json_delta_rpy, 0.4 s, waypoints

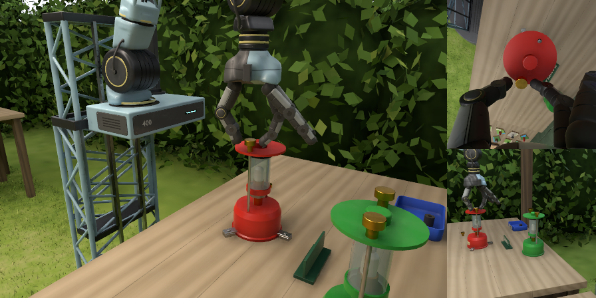R 562 -117 247, 0 0 -100, 95 32 0, 35, tips 0 -31 176, 30 122 160, 0 28 178, -30 124 157. Camera 876 -686 426, -53 79 -31, 83 56 0

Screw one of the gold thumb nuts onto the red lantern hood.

{"arm": {"position": {"x": 0.3, "y": 0.7, "z": -4.1}, "rotation": {"roll": -0.1, "pitch": 0.1, "yaw": 24.8}, "grip": 0.14, "thumb": {"thumb_x": 0.0, "thumb_y": 6.8, "thumb_z": 0.0}, "index": {"index_x": 0.0, "index_y": 2.4, "index_z": -2.4}, "middle": {"middle_x": 0.0, "middle_y": -8.4, "middle_z": 0.0}, "ring": {"ring_x": 0.0, "ring_y": 0.6, "ring_z": -0.6}}}
